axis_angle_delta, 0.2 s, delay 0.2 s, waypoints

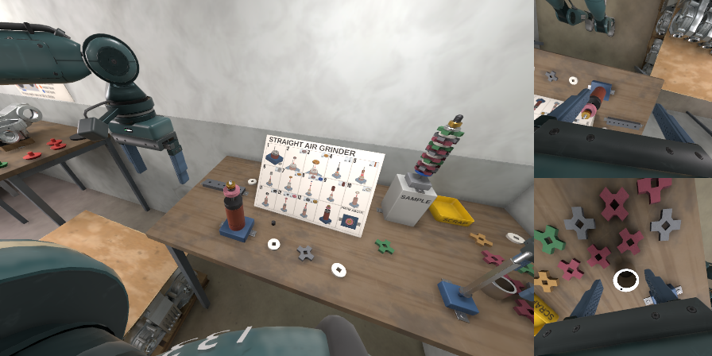R 515 -517 77, -1 0 -100, -98 21 1, 73. L 340 357 329, 0 0 -100, 0 100 0, 110. Base. Camera 111 28 558, 75 26 -61, 33 -95 0

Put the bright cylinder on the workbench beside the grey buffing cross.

right position: 0.0 0.0 0.1; rotation: -0.51 -0.53 0.68 0.1
left position: 0.0 0.0 0.0
base: -0.1 0.0 0.0
